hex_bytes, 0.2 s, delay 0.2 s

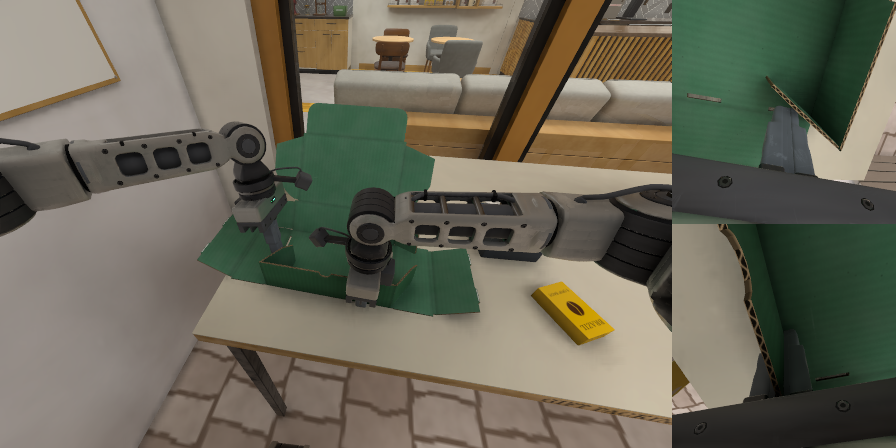R 49 430 255, 0 100 1, 20 -1 98, 3. L -120 381 343, 14 97 -18, -19 -16 -97, 0. Base. Head 5 43. Camera 445, 0 68 73, 100 0 0

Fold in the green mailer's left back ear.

800800800800800800FFF6C676A7A38C189D83DFF6800800800800800
